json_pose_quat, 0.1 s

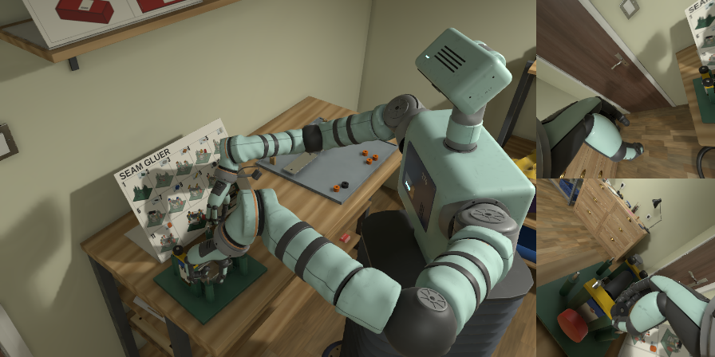R 563 -139 158, -1 0 -100, 61 79 0, 18, tips 12 25 104, 21 56 105, 5 56 105. L 557 232 347, 0 0 -100, -100 0 0, 21, tips 13 -16 104, 13 -62 105, 5 -37 62. Base. Camera 463 763 992, -3 -79 -61, -100 4 0
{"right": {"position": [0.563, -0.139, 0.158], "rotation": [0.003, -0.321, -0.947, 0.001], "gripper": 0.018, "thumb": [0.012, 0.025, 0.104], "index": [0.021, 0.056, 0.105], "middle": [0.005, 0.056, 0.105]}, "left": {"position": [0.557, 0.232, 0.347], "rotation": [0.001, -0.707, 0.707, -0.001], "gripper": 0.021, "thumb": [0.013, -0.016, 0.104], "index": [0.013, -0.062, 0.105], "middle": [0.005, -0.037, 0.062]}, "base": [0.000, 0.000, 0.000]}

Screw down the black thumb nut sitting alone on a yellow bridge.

{"right": {"position": [0.563, -0.138, 0.158], "rotation": [0.001, -0.512, -0.859, 0.000], "gripper": 0.003, "thumb": [0.014, 0.042, 0.098], "index": [0.019, 0.048, 0.103], "middle": [0.005, 0.046, 0.102]}, "left": {"position": [0.558, 0.232, 0.347]}}
